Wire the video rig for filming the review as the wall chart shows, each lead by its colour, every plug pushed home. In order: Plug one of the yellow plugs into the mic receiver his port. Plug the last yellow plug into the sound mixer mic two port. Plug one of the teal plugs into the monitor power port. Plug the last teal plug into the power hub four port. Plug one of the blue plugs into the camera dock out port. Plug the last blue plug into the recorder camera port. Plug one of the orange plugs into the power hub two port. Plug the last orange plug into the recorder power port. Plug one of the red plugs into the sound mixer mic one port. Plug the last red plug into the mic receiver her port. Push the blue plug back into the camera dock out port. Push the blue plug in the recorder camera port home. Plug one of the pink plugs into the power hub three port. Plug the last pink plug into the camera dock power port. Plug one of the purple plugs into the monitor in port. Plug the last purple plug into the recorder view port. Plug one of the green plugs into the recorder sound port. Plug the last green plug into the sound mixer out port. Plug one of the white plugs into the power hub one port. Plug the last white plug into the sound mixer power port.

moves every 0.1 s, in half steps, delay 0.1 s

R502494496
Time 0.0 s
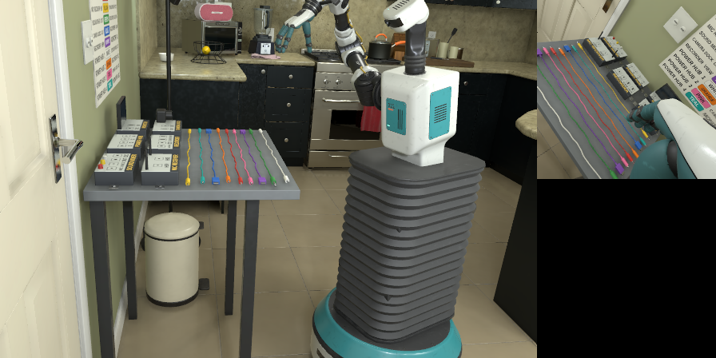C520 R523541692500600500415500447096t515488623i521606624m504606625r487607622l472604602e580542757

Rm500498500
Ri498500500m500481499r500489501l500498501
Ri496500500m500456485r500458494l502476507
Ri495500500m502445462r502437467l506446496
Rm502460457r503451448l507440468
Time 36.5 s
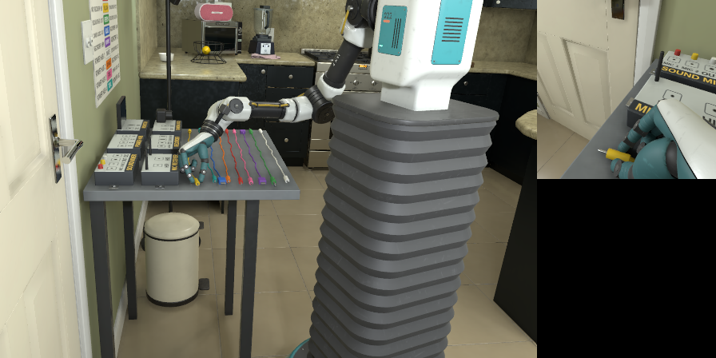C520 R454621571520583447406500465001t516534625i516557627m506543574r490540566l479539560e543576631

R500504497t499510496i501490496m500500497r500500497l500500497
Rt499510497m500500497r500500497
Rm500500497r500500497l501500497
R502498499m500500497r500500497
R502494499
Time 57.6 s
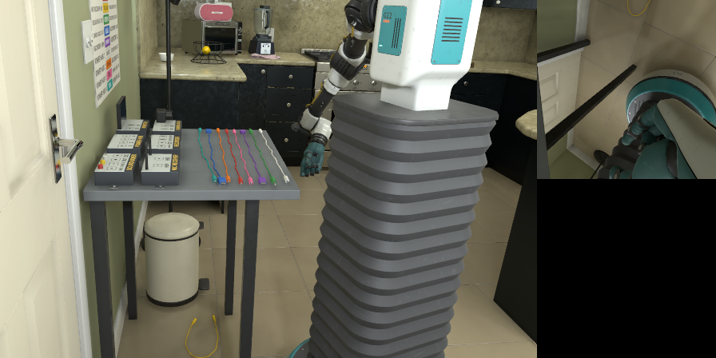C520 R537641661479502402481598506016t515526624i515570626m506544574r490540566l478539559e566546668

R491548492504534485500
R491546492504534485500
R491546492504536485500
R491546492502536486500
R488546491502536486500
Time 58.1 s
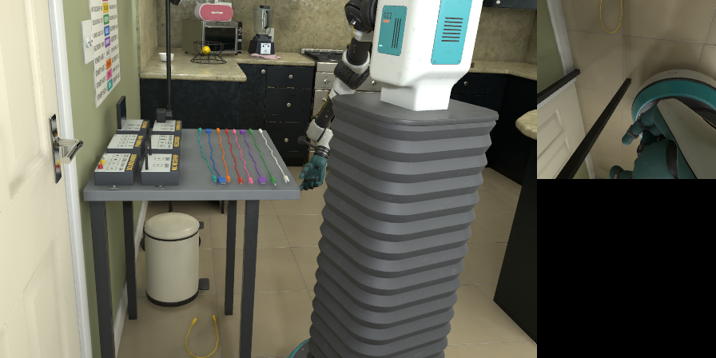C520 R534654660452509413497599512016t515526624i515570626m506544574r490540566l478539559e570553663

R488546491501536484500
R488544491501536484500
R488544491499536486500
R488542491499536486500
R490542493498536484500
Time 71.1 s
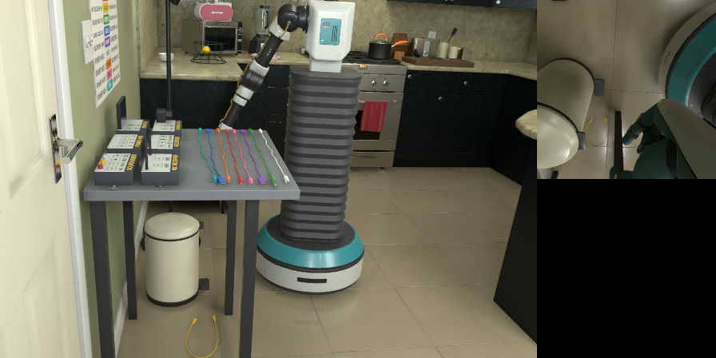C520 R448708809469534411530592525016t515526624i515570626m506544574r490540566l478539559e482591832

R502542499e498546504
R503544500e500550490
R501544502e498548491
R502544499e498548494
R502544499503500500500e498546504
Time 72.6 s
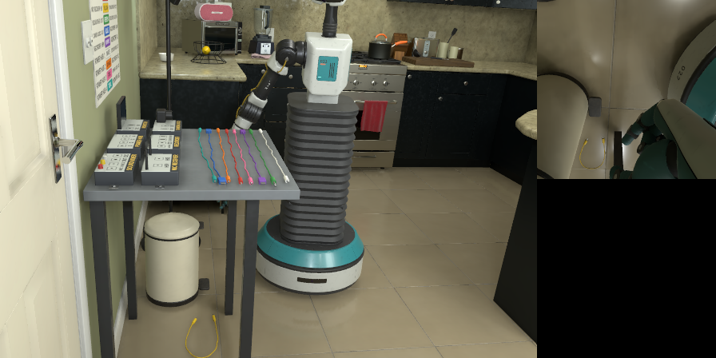C520 R448744810469535412530592526016t515526624i515570626m506544574r490540566l478539559e482631826

R501544502e499548498
R501544502500500500500e498550497
R500544500e497550492
R500546507503500500500e499552488
R502546519506500501500e499550496
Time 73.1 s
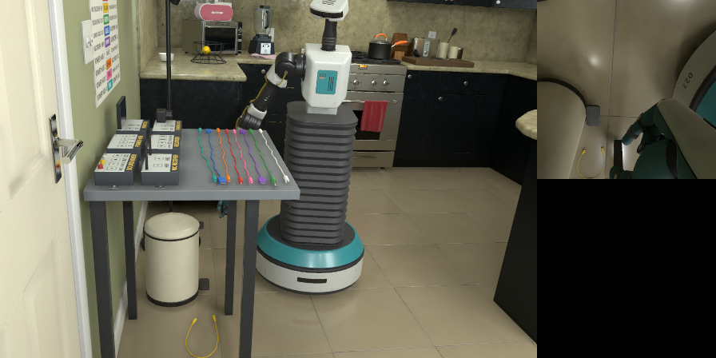C520 R448756810469535412530592526016t515526624i515570626m506544574r490540566l478539559e482641825

R503548530507500500500e499548498
R502548536509500498500e500550497
R502550539510500500500e500552497
R500548540510500500500e500550500
R501548542510500500500e500550500
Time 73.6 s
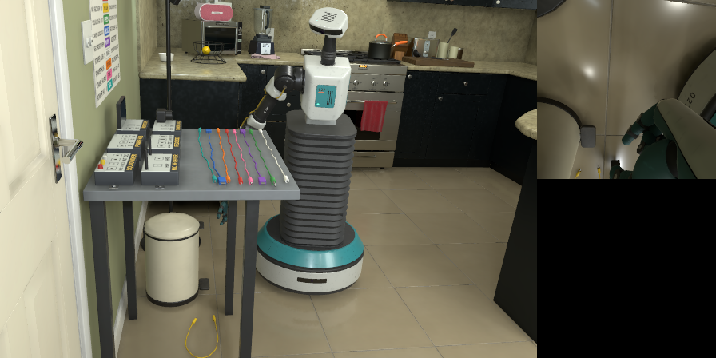C520 R448769817469541414530590532016t515526624i515570626m506544574r490540566l478539559e481653825

R503548543510500500500e500550500
R503546543510500500500e499548506
R501546544510500500500e500550503
R499542546511500502500e498546507
R501538542510500500500e498534524
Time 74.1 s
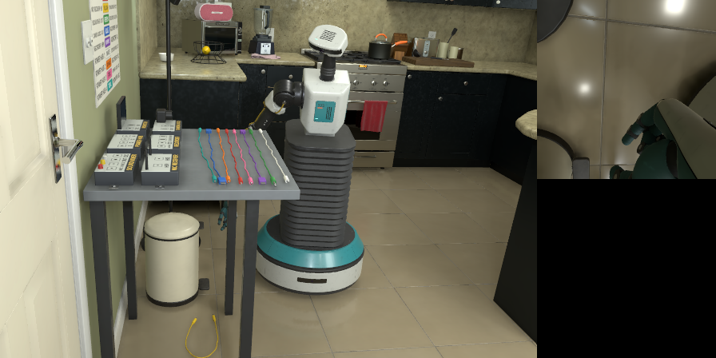C520 R449782828469549418530587540016t515526624i515570626m506544574r490540566l478539559e481666826

R503530538510500500500e494518545
R501524532507500500500e493512540
R501516522506500501500e494514519
R500512517e500516500
R502504509503498500500
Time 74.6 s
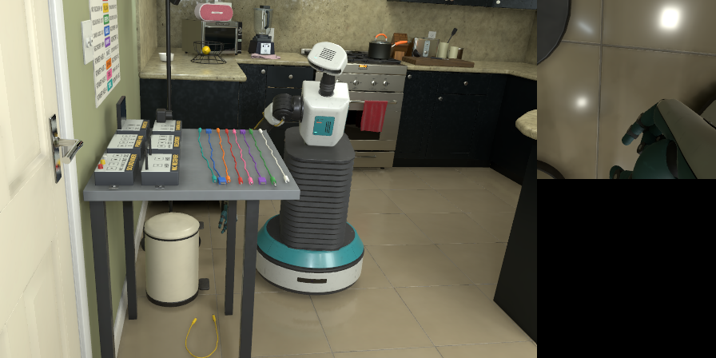C520 R449790837469554422530583546016t515526624i515570626m506544574r490540566l478539559e480672833

hold
hold
hold
hold
R502502503e500508497
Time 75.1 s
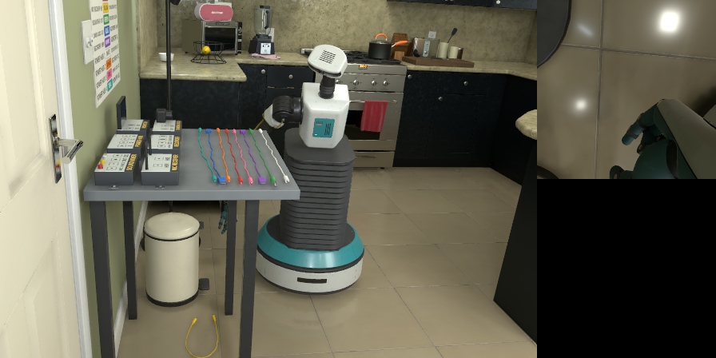C520 R449791838470555422530583547016t515526624i515570626m506544574r490540566l478539559e480673833

R500514507502500499500e501522494
R500530510e499540488
R500534513504500499500e499544488
R499524516e500534493
R500508510503500500500e499514496
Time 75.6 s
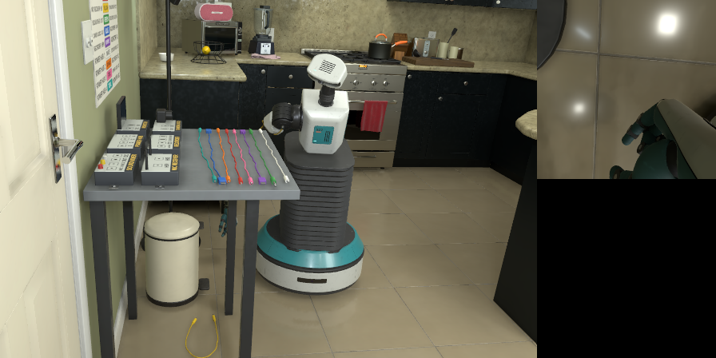C520 R449798841470557424530582549016t515526624i515570626m506544574r490540566l478539559e480679832

Re500506497
hold
hold
hold
Ri503507500m499497501
Ri503513501m499501505
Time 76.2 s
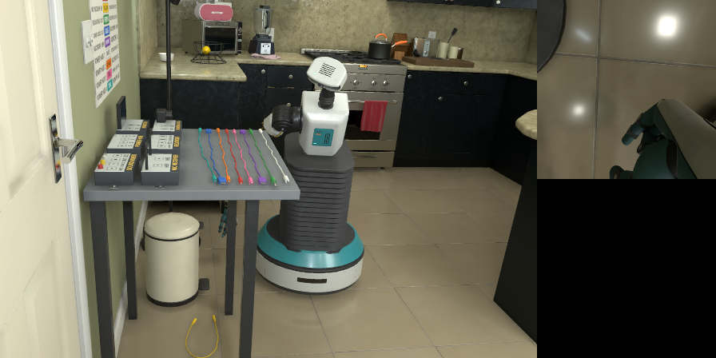C520 R448798841470558424530581550016t515526624i515570626m506544574r490540566l478539559e480680832

Ri503513501m499502506
Ri504513500m500502506
Ri504512499m500503506
Ri503512499m500503506
Ri502512498m499503506
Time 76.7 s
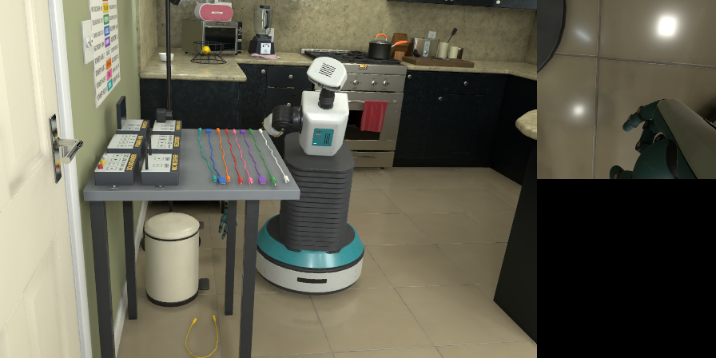C520 R448798842470558424530581550028t515526624i521591626m506546583r490540566l478539559e480680832

Ri502511497m500504506
Ri501511497m500504506
Ri501511496m500505506
Ri501511496m500505506
Ri501511495m500505506
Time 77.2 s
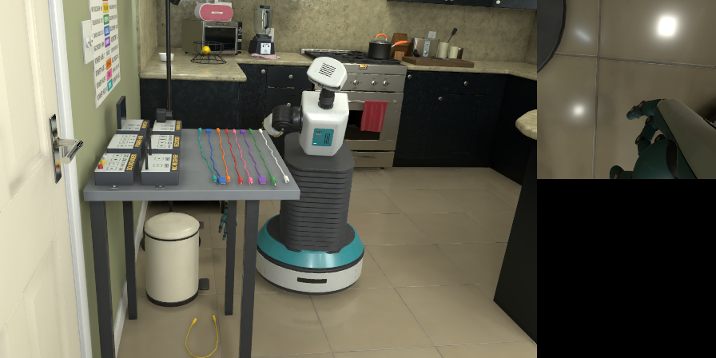C520 R449798842470558424530581550040t515526624i523610622m505552593r490540566l478539559e480680832

Ri501511495m500506506
Ri501510494m500506505
Ri501508495m500506505
Ri500507495m500507505
Ri500508494m500507505
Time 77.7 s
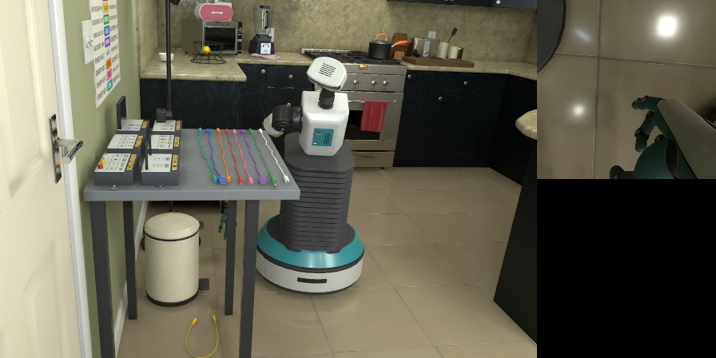C520 R449798842470558424530581550053t515526624i525626613m505561602r490540566l478539559e480680832

Ri500507494m499508504
Ri501507494m499508504
Ri501507493m500508504
Ri501507493m500508503
R496494498500494500500m500509503
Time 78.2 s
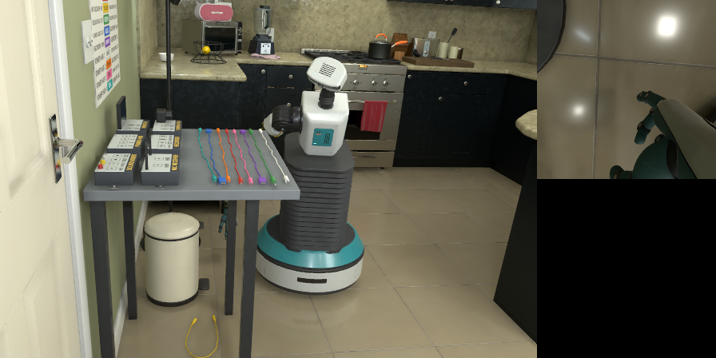C520 R449798842470558424530581550065t515526624i526637604m505574610r490540566l478539559e480680832

R488490494501484502500m500509503
R480484490502474503500m500507502
R476480488502466503500m500505502
R473478488502462503500m500504502
R473476488505462504500m500503502
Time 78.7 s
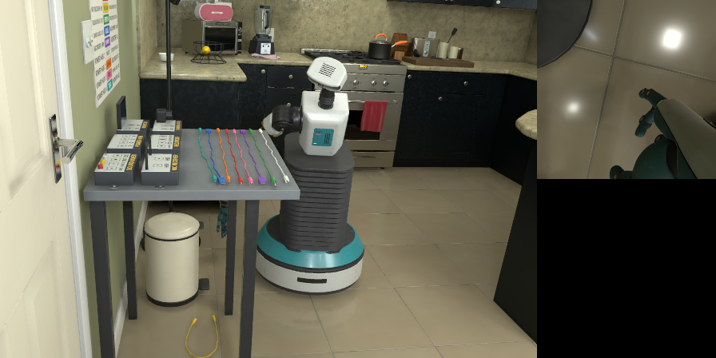C520 R445796840484558420519581556072t515526624i526641600m505585614r490540566l478539559e478679831

R475476487505462504500m500503502
R476476488504462505500m500502502
R476478488502462503500m500502502
R476478488504462502500m500502502
R476476488504462502500m500503502
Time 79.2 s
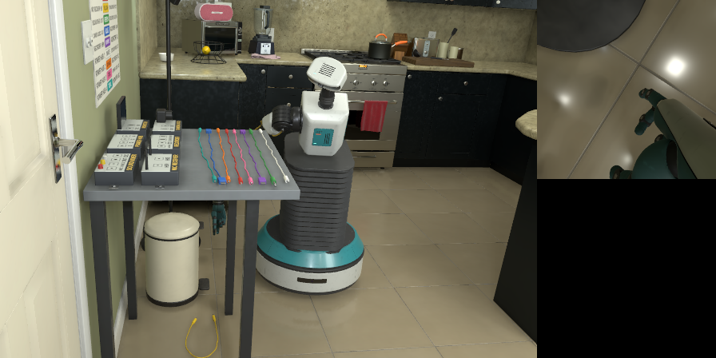C520 R440791837508561421498579561074t515526624i526641600m504590617r490540566l478539559e472675830

R479476488504462502500m500503502
R477476490504462502500m500503502
R478476487503462500500m500503502
R477474490503462500500m500503502
R479474488504462502500m500503501
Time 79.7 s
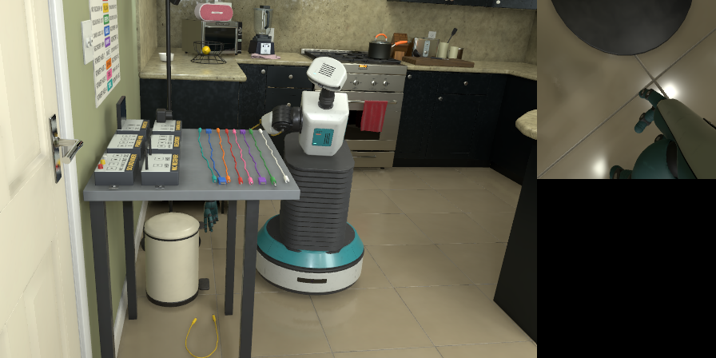C520 R435787834532564430477577559077t515526624i526641600m504595620r490540566l478539559e466671828

R478474491504462502500m500504501
R478474491504462499500m500504501
R478476491504462499500m500503501
R479474488504462499500m500503501
R479474488504462499500m500503501
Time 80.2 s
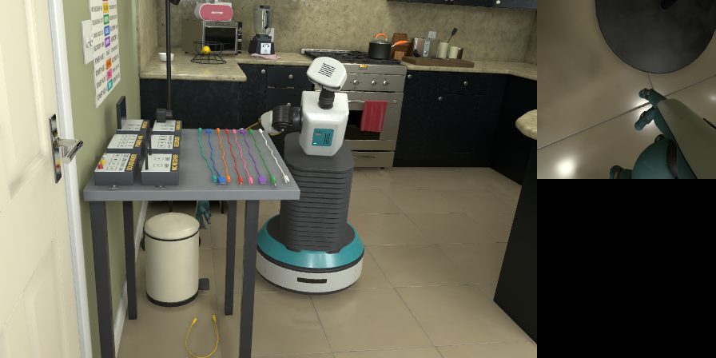C520 R429781833555566449457575550080t515526624i526641600m504601622r490540566l478539559e460666825

R479472488506462498500m500503501
R479472488506462498500m500503501
R479470488506462498500m500503501
R477470490506462495500m500503501
R476470488506462495500m500503501
